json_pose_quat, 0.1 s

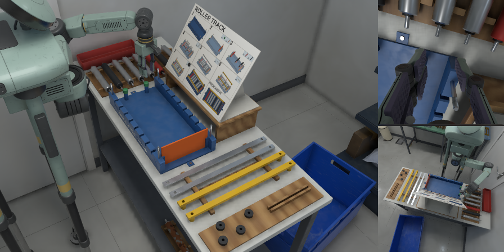R 614 186 98, 0 0 -100, 97 26 0, 39. Base. Camera 37 -1104 1076, 38 62 -68, 86 -52 1
{"arm": {"position": [0.614, 0.186, 0.098], "rotation": [0.001, -0.608, -0.794, 0.001], "gripper": 0.039}, "base": [0.000, 0.000, 0.000]}

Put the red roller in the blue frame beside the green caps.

{"arm": {"position": [0.646, 0.233, 0.099], "rotation": [0.001, -0.642, -0.766, 0.000]}}
